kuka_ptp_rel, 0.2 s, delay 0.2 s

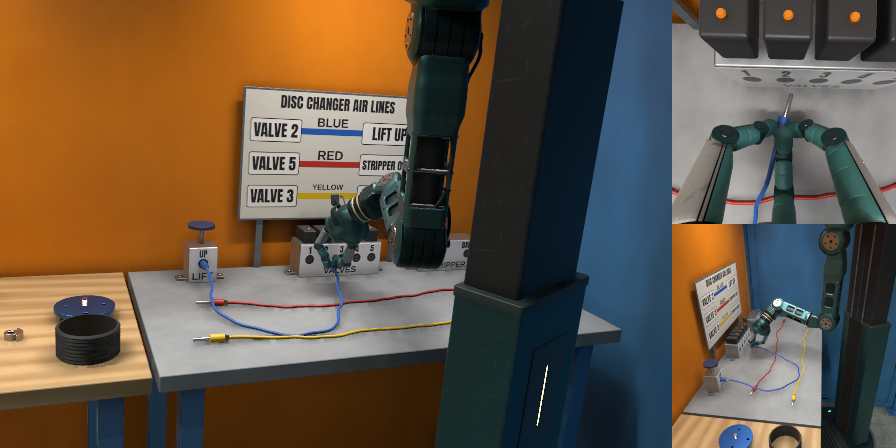R joints 43 -5 111 47 -77 94, 411 -180 901, 36 -17 -92, -78 -59 -19, 10, tips 0 -18 152, 10 6 151, 10 -6 134. Torso joints 773. Base. Camera -529 927 1356, 63 -74 -24, -74 -66 8

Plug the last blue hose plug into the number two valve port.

PTP_REL {A1 0.35, A2 0.96, A3 -1.16, A4 1.11, A5 -1.29, A6 -1.61}
GRIP(0.0)
